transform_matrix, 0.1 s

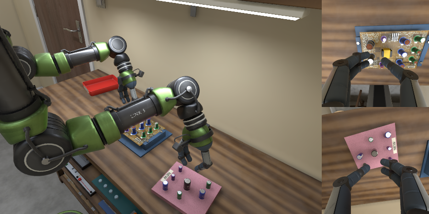R 438 -398 904, 0 4 -100, 7 100 4, 23, tips 0 -21 145, 12 20 146, -12 20 146. L 531 12 904, -1 3 -100, -13 -99 -3, 25, tips 0 22 145, 12 -21 146, -12 -21 146. Base. Camera 38 -633 1415, 61 56 -56, 68 -73 1
right matrix: -0.998 0.066 -0.002 0.438 0.066 0.997 0.036 -0.398 0.004 0.036 -0.999 0.904; gripper: 0.023; thumb: 0.000 -0.021 0.145; index: 0.012 0.020 0.146; middle: -0.012 0.020 0.146
left matrix: 0.992 -0.128 -0.006 0.531 -0.128 -0.991 0.034 0.012 -0.011 -0.033 -0.999 0.904; gripper: 0.025; thumb: 0.000 0.022 0.145; index: 0.012 -0.021 0.146; middle: -0.012 -0.021 0.146
base: 0.000 0.000 0.000

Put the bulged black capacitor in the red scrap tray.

right matrix: -0.985 0.170 0.000 0.425 0.170 0.984 0.045 -0.398 0.008 0.045 -0.999 0.863; gripper: 0.024
left matrix: 0.995 -0.099 0.007 0.549 -0.100 -0.994 0.050 0.027 0.002 -0.050 -0.999 0.864; gripper: 0.026
